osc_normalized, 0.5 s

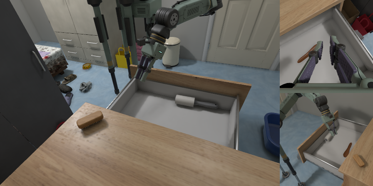R 363 -531 859, -25 -54 -80, -86 50 -6, 16. Camera 622 -1004 1223, -39 66 -64, 89 44 -10

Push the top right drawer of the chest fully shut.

[0.286, 0.684, -0.071, -0.176, 0.112, 0.044, 0.73]
